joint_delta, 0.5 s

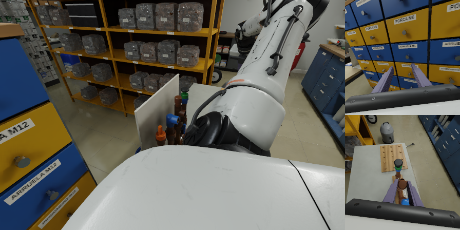R joints 35 133 -95 57 -56 49 46, -122 -904 348, -27 -49 -83, -87 49 0, 31. L joints -36 18 40 134 -139 31 -4, 415 484 244, 96 21 -21, 21 -98 0, 62. Torso joints 394. Base. Head -78 35. Camera 88 -86 620, 17 -80 -57, -98 -21 0

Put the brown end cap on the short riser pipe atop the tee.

R521468491440506514471469 B500500500 E501500
